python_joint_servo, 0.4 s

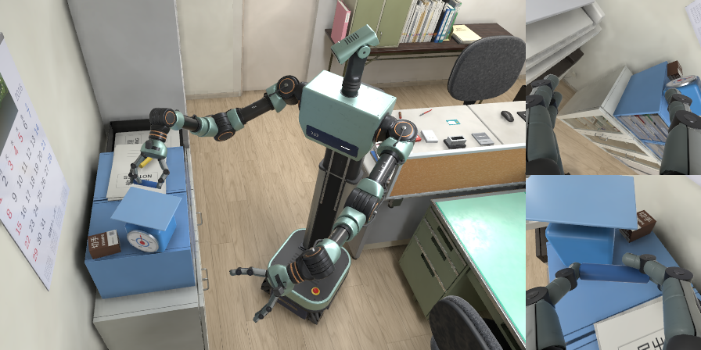R joints 49 36 78 55 -79 59, 723 -414 385, 76 31 -58, 44 -89 10, 63, tips 0 -47 145, 12 19 144, -12 48 146. L joints 67 0 38 -137 64 -92, 834 95 327, 60 -61 -53, -21 -75 63, 126, tips 0 75 145, 12 -74 147, -12 -74 147. Torso joints 869. Camera 1301 399 1390, -60 -36 -71, -56 83 6
right.servo_j([0.849, 0.634, 1.367, 0.966, -1.380, 1.027])
right.gripper.move(0.063)
right.move_thumb(0.000, -0.047, 0.145)
right.move_index(0.012, 0.019, 0.144)
right.move_middle(-0.012, 0.048, 0.146)
left.servo_j([1.176, 0.003, 0.664, -2.399, 1.121, -1.612])
left.gripper.move(0.126)
left.move_thumb(0.000, 0.075, 0.145)
left.move_index(0.012, -0.074, 0.147)
left.move_middle(-0.012, -0.074, 0.147)
torso.move(0.869)

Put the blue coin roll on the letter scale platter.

right.servo_j([1.021, 0.439, 1.412, 0.561, -1.498, 1.282])
right.gripper.move(0.048)
right.move_thumb(0.000, -0.024, 0.142)
right.move_index(0.012, 0.018, 0.143)
right.move_middle(-0.012, 0.015, 0.141)
left.servo_j([1.179, 0.003, 0.658, -2.398, 1.118, -1.614])
